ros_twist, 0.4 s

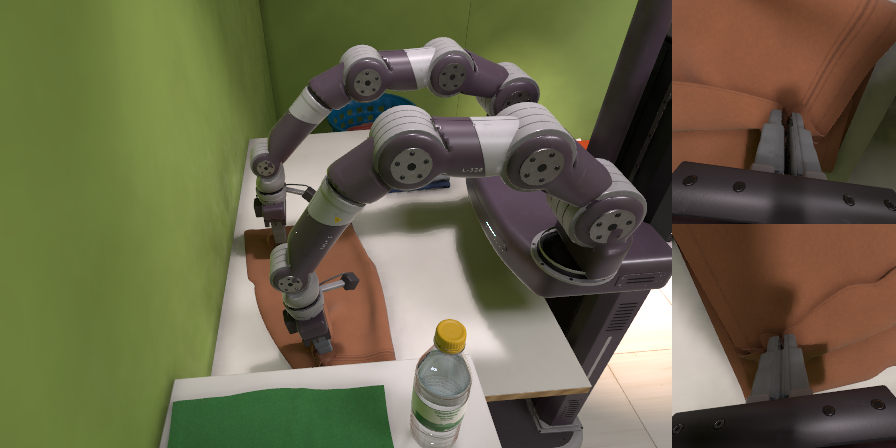R 579 -146 34, -1 0 -100, -3 100 0, 4. L 484 177 35, -17 -3 -99, -17 99 0, 8. Base. Camera 448 699 776, -1 -76 -65, -100 5 -5

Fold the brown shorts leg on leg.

right_twist: {linear: {x: 0.008, y: 0.000, z: -0.003}, angular: {x: 0.00, y: 0.00, z: 0.00}}
right_gripper: {position: 0.000}
left_twist: {linear: {x: 0.005, y: 0.000, z: -0.002}, angular: {x: 0.00, y: 0.00, z: 0.00}}
left_gripper: {position: 0.007}
cmd_vel: {linear: {x: 0.000, y: 0.000}, angular: {z: 0.000}}
